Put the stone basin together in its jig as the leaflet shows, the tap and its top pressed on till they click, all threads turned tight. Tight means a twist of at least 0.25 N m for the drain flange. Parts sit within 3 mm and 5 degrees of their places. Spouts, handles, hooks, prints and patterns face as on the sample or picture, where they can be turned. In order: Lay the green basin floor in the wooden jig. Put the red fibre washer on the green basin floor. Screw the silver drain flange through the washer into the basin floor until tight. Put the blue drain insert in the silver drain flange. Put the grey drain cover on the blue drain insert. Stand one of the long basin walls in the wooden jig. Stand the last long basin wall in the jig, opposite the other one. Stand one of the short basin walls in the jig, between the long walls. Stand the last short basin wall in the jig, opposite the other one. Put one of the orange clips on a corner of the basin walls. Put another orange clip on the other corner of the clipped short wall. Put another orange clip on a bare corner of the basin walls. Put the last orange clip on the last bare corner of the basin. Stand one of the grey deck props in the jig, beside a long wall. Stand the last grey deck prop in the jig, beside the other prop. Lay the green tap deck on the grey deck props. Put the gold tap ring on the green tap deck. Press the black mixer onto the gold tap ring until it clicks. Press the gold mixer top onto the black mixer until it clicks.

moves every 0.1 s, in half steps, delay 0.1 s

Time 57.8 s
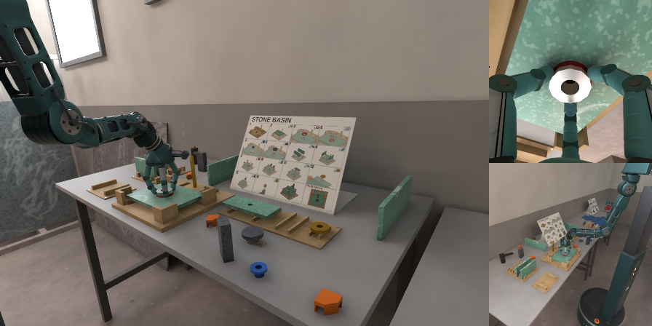C515 R427582475500600501428501431048t500469654i528516654m472516654e397513400

R499502502506598500500t500507496i488493494m511494494
R499500502504582500500t500511495i484491493m515492493
R501498503503556499500t500511496m514492494
R501498503502540501500i486492495
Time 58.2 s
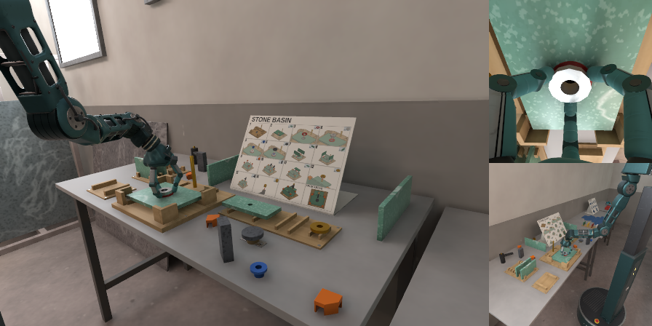C515 R427582475501600504402502478047t500468652i528516652m473516652e397512405

R501498503502538501500
R501498503502538501500
R501498503502538501500
R501498503501538503500
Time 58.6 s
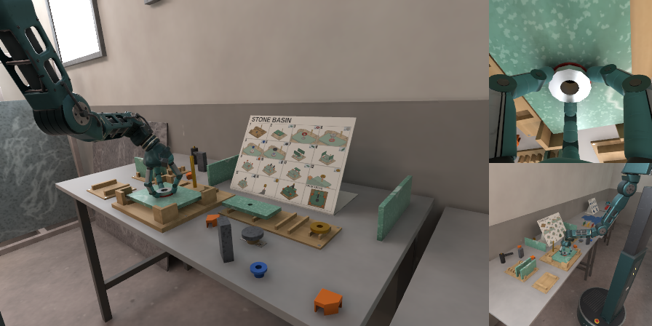C515 R427582475502600505400501510047t500469652i528516652m473516652e397509411

R501498503501538503500
R502498501502538501500
R502498501502538501500
R501498503501538503500
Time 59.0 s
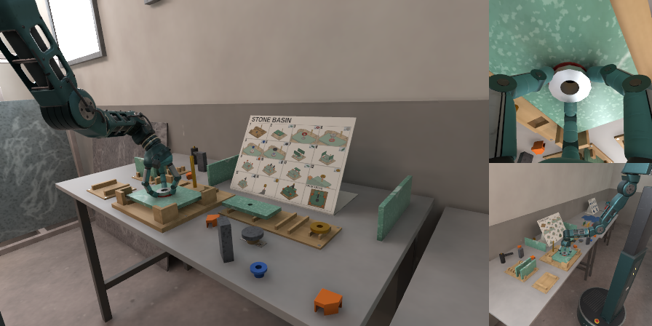C515 R426582475502600505407500536047t500469652i527516652m473516653e398507416

R501498503503542503500
R501498503503568503500
R501498503502590505500
R502498501500580504500
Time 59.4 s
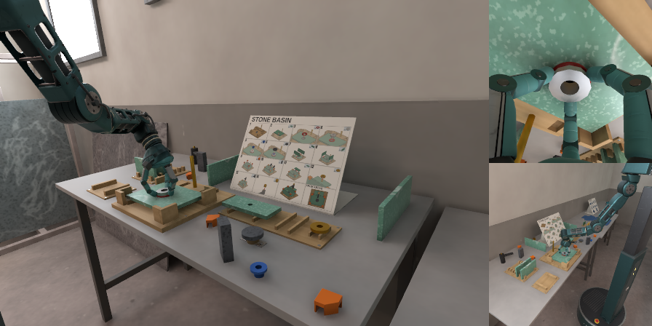C515 R426582475502600505423498564047t500469652i528516652m473516653e400504421

R502498501501556503500
R502496501501542503500
R502496501503538503500
R502498501503538503500
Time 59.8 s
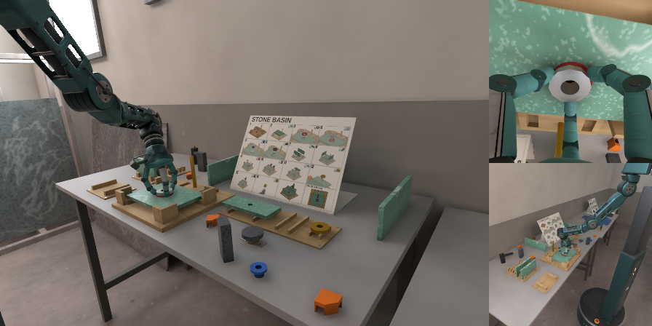C515 R426582475502600504463497593047t500469652i528516652m473516653e405498430

R502498501501542503500
R502498501502568505500
R502498501504596506500
R502498501504610506500
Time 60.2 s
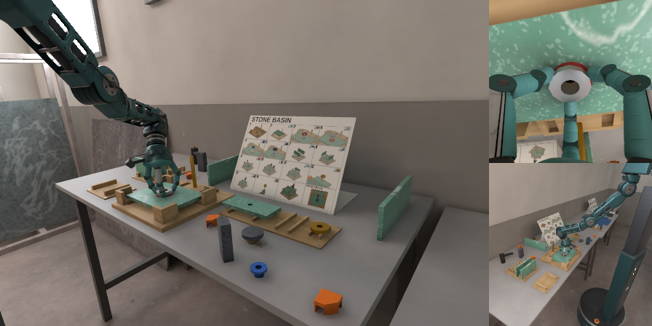C515 R427582475502600505503495600047t500469652i528516652m473516652e410493433

R502498501503612508500
R502498501503614508500
R502498501504614506500
R500498500504614506500
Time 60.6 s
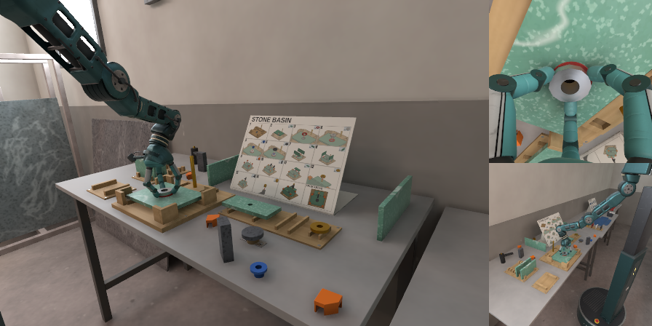C515 R427582475502600504575496566047t500469652i528516652m473515652e415496428

R500498500506614507500
R500498500506614507500
R500498500506614507500
R500498500504614506500
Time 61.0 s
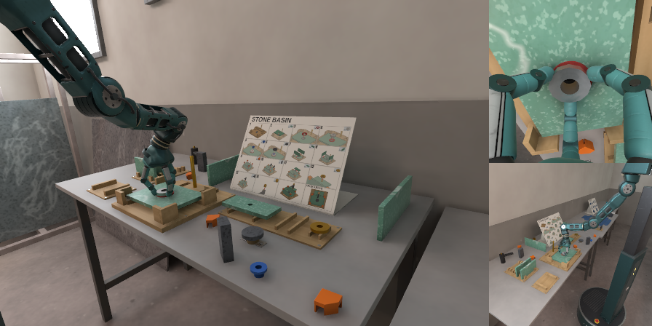C515 R427582475502600504600498491046t500468652i527516652m473515652e412506414

R500498500502610505500
R497498501502582505500
R497498501501554503500
R499498502501540503500
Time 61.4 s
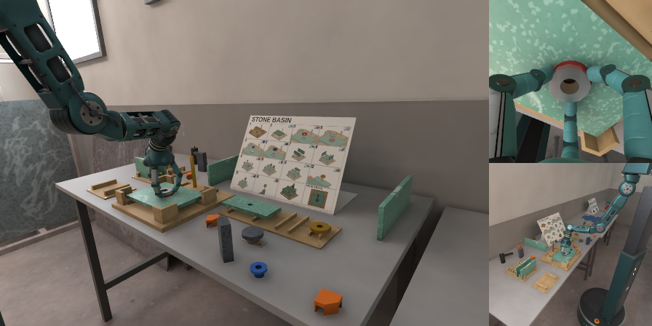C515 R427582475501600504575502433046t500468652i527516652m473515652e407510405

R499498502499536502500
R499498502499536502500
R499498502500536500500
R499498502500536500500
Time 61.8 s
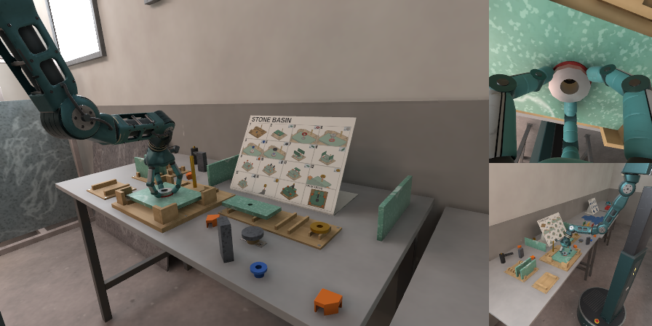C515 R427582475501600503550502413046t500468652i527516652m473515652e404512401

R499498502499536502500
R499498504499534502500
R499498504497534501500
R499496504498534499500
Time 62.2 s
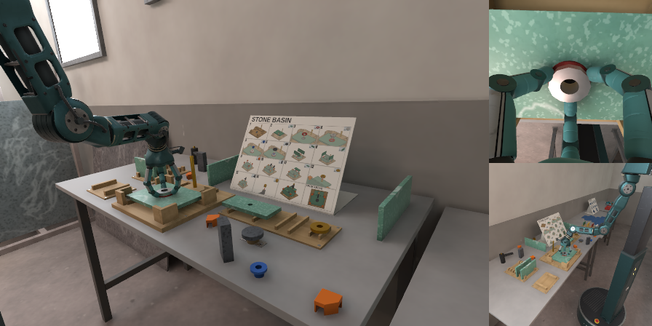C515 R427582475500600502526502404046t500468652i527516652m473515652e402513399

R499498504500534500500
R499498502499536502500
R499498502497542501500
R499498504498538499500
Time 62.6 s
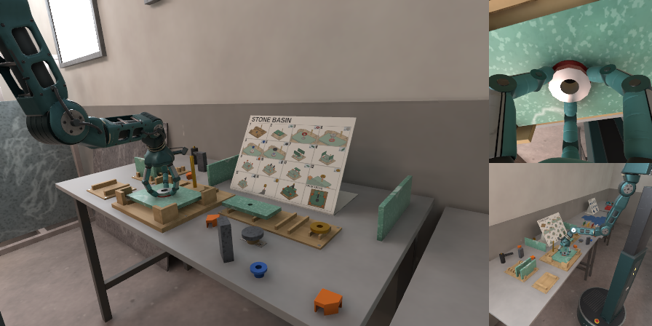C515 R427582475500600501500501400046t500468652i527516652m473515652e400514397

R499496504500522500500
hold
hold
R500500500500500500500
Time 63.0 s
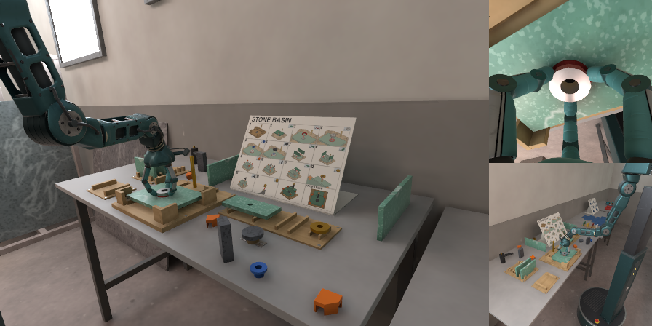C515 R427582475500600501486501401046t500468652i527516652m473515652e399514397

hold
Ri487491495
Ri487491495
R500500500500500500500i487491495
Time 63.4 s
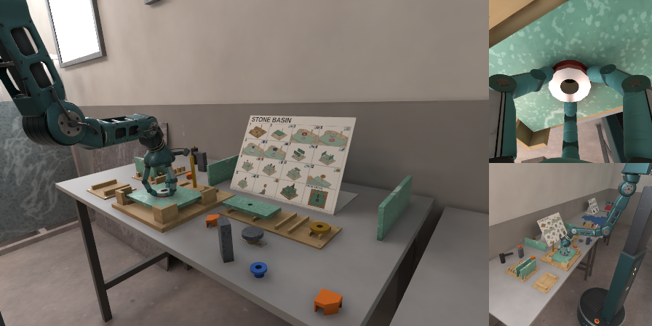C515 R427582475500600501486501401046t500468652i527516652m473515652e399514396

Ri487491495
Ri487491495
Ri487491495
Ri487491495m513492495
R499498502500498500500t500505498i494495498m507496498
R499498502498494499500t500499500i499500500m501500500
R499498502498478499500i501500500m499500500
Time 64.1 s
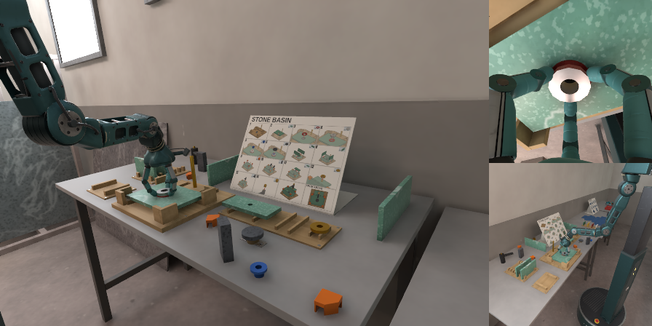C515 R427582475500600501487501401048t500467652i528516652m473516653e399514397

R499498502500456500500t500499500i501501500m499501500
R500500500503430499500t500498500i501501500m498501500
R501500498503408497500t500497500i502501500m498501500
R501500498504394495500t500497500m498501500
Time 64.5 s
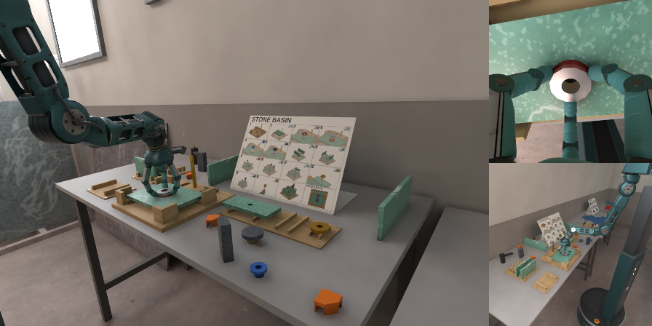C515 R427582475501600502533501406053t500465653i530517653m471517653e402513399

R502500501504386495500m498501500
R502500501502382494500
R501500503500382496500m498501500
R501500503498382495500
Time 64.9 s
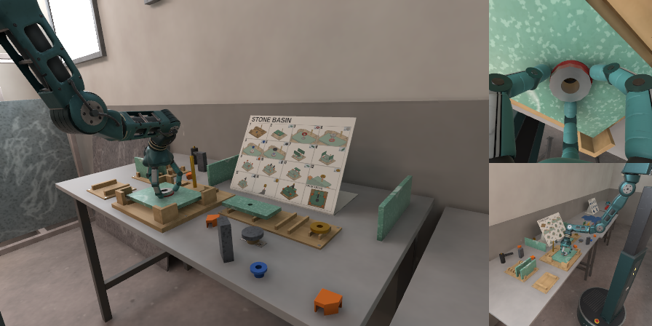C515 R427582475502600505587500451056t500463653i531518653m469518653e408510406

R502500501498380495500
R500500500498380495500
R500500500498382495500
R498498499498390495500
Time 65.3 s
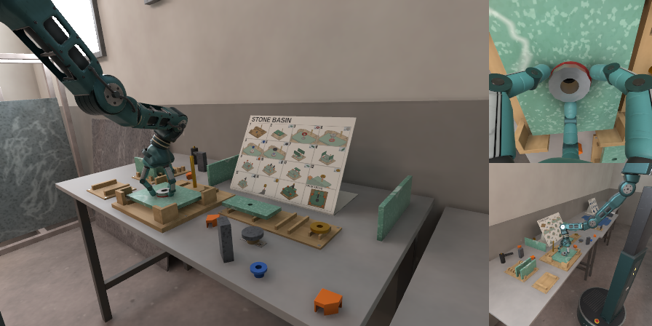C515 R427582475502600506590496544057t500463653i531518653m468518653e415499425

R498498499498414495500
R498500499497444497500
R500500500499474497500
hold
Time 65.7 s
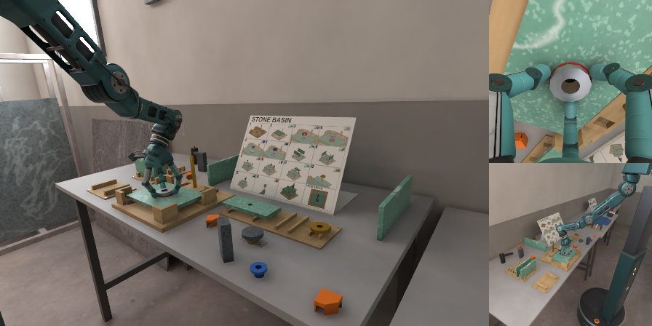C515 R427582475501600505562495578057t500463653i531518653m468518653e414494431

R500500500500500500500
hold
hold
R500500500500504500500t500505500i496497500m504498500
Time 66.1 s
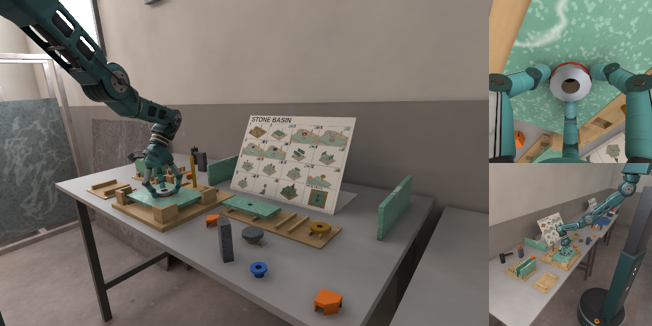C515 R427582475502600505561495579057t500463653i531518653m468518653e414494431

R500500500500510500500t500510500i491495500m509495500
R500500500502526501500t500512500i489494500m511494500
R502500501501548503500t500501500i498499500m505497500
R502502501503572503500t500510495i487492493m512493494
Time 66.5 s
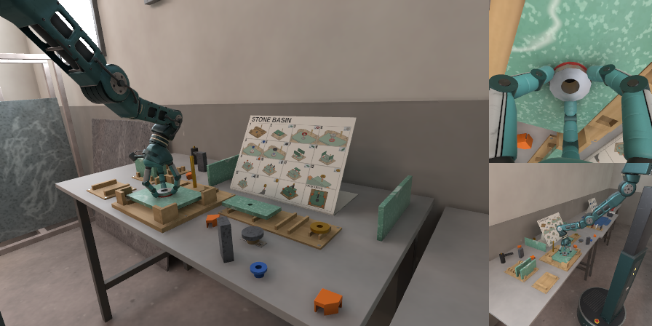C515 R426582475502600505575495566048t500468654i528516654m472516654e414496429

R502502501502590505500t500520490i474485485m525486486
R500500500502596505500t500529486i466481479m532481480
R502500501502598505500t500527488
R501498498504600506500i468482481
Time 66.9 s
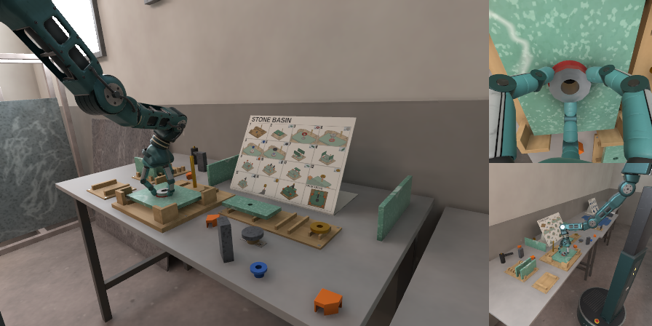C515 R427582475502600504599497514045t500469652i526515652m473515652e414501421

R501498498504596506500
R501498498502578505500
R500498500503556503500m530483483
R498498499503544503500
